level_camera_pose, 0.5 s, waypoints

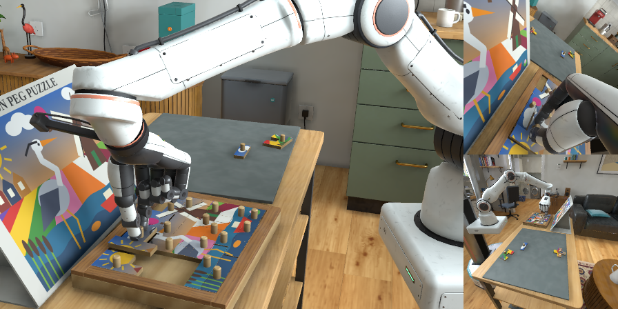R -138 472 868, 0 100 -1, 29 1 96, 0, tips 23 51 177, 23 80 179, 9 62 96, -14 59 85, -31 57 77. Base. Camera 1301, 1 37 93, 100 -3 0
R466618467500600499529501596000t500500500i500500500m500500500r500500500l500500500 B500500500

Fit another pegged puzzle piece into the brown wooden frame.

R466620467500600499527501596000t500506498i501495498l501500500
